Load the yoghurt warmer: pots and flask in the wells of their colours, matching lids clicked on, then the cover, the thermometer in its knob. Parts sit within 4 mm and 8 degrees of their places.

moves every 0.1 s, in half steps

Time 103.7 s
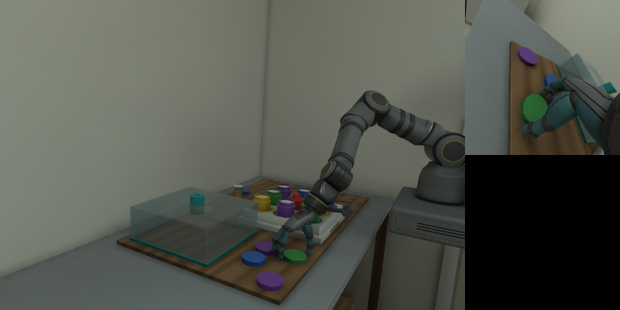C510 R542598455500600500403500474064t513501605i518577605m503578605e605510519

Rt500505500i500495500m500495500
Rt500505500i500495500m500495500
Ri500495500m500495500
Rt500504500i500495500m500495500
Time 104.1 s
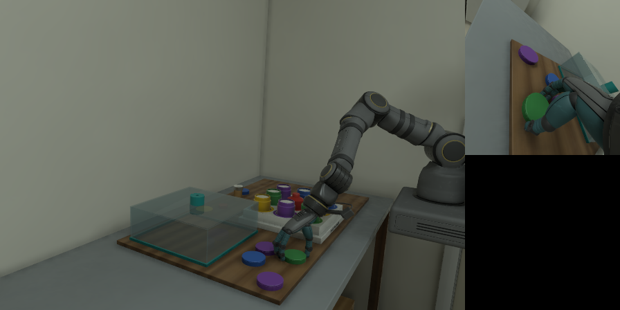C510 R542599455500600500403500474055t513505605i518572605m503572605e605510519

Rt500499500i499500500m500495500
R502494501t500501500i500499500m500499500
R500478503t501516499i500491499m500496499
R499458510t502531495i500481498m500492498
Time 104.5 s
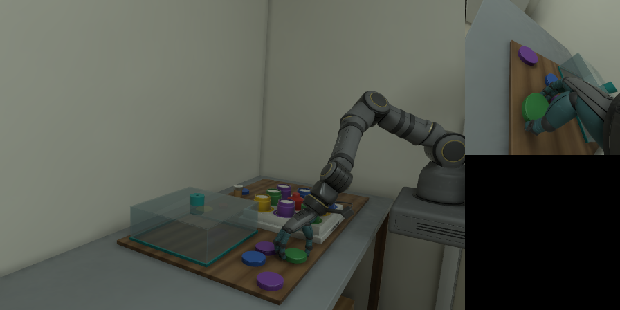C510 R542598455500600500403500474052t513507605i518571605m503571605e605510519

R497430531500502500500t503540490i499475495m500487497e524462531
R496410557500504500500t503538490e537448547
R495404587500508500500t503539489i499473494m501485497e548442561
R495412611500508500500
